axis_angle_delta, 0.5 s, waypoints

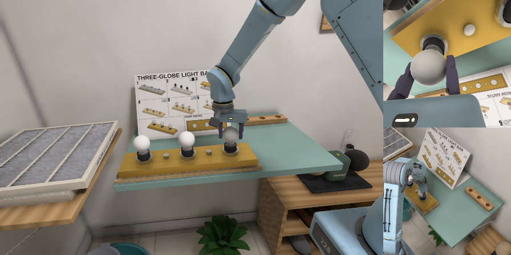R 346 -379 107, 0 0 -100, 97 -26 0, 54. Camera 477 218 432, -4 -90 -43, -100 7 -6

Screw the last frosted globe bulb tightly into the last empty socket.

position: -2.2 -2.0 0.0; rotation: 0.01 0.01 -1.00 64.1; gripper: 4.5
